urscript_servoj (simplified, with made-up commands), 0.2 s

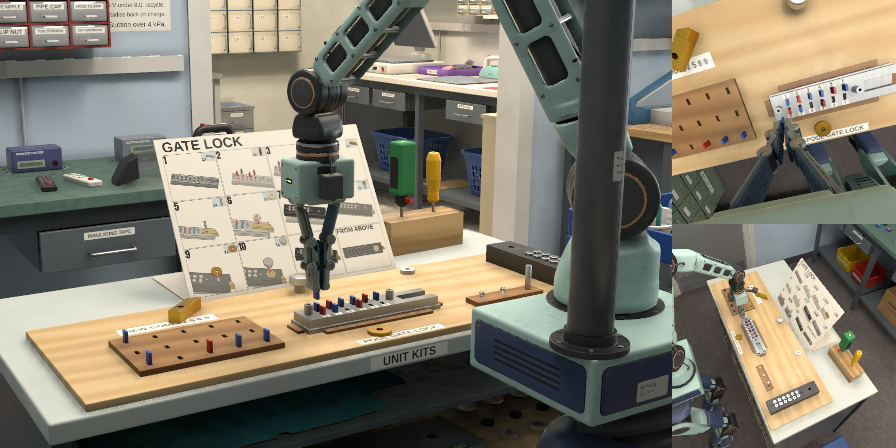R joints -51 21 -23 114 12 47 20, 398 223 979, 0 1 -100, 1 -100 -1, 4. Torso joints 375. Base. Camera -841 912 1395, 84 -49 -23, -50 -86 0
servoj([-0.8839, 0.3697, -0.4044, 1.9955, 0.2061, 0.8117, 0.3547])
rq_move(248)
set_torso([0.375])
set_base([0.000, 0.000, 0.0000])

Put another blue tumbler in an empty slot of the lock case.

servoj([-0.8114, 0.3458, -0.4188, 2.0515, 0.1966, 0.7842, 0.2680])
rq_move(255)
